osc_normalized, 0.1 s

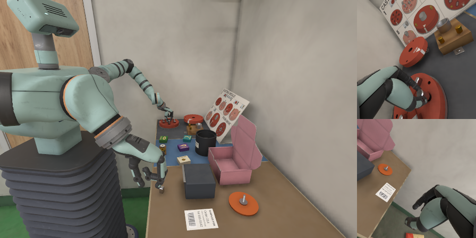R 477 -326 264, 0 0 -100, 100 1 0, 11, tips 12 23 104, 13 56 105, 5 37 62. L 369 540 56, 0 0 -100, -75 -66 0, 5, tips 13 -26 104, 13 -51 105, 6 -37 54. Base. Camera 565 -588 509, -10 93 -36, 99 11 0

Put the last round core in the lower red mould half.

[0.000, 0.000, 0.000, 0.000, 0.000, 0.000, 0.72, 0.000, 0.000, 0.000, 0.000, 0.000, 0.000, 0.000, 0.000, 0.000, 0.006, -0.002, 0.000, 0.013, -0.005, -0.028, 1.00, 0.000, 0.000, 0.000, 0.000, 0.000, 0.000, 0.000, 0.000, 0.000, 0.000, 0.000, 0.000]
